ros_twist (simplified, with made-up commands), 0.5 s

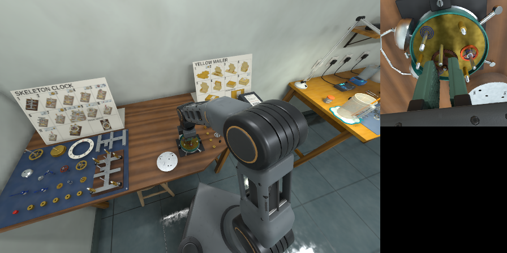R 363 308 78, 1 1 -100, -83 -55 -1, 15. Base. Head 17 52. Camera 12 189 643, 59 18 -79, 29 -96 0

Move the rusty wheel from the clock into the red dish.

twist: {linear: {x: 0.000, y: 0.000, z: -0.038}, angular: {x: 0.00, y: 0.00, z: 0.00}}
gripper: {position: 0.015}
cmd_vel: {linear: {x: 0.000, y: 0.000}, angular: {z: 0.000}}
head: {pan: 0.00, tilt: 0.00}
